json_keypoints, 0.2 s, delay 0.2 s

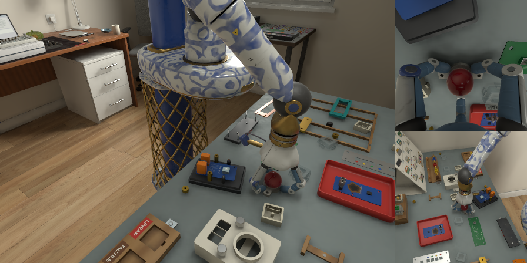R 473 -125 0, -1 -1 -100, 22 98 -1, 42, tips 0 -31 133, 25 14 132, -25 14 132. Base. Camera 709 -554 480, -65 52 -56, 63 78 -2
{"arm": {"points": [473.8, -123.9, 119.5, 466.1, -155.0, -0.2, 479.6, -94.3, -0.7], "thumb": [0.0, -30.6, 132.8], "index": [24.9, 13.6, 132.3], "middle": [-24.8, 13.8, 132.2]}, "base": [0.0, 0.0, 0.000]}

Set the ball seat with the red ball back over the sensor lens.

{"arm": {"points": [472.0, -124.6, 163.5, 466.1, -148.4, 43.6, 475.9, -102.1, 43.3], "thumb": [0.0, -28.1, 132.1], "index": [19.7, 11.6, 130.2], "middle": [-18.8, 10.8, 130.0]}, "base": [-0.1, -0.1, 0.000]}
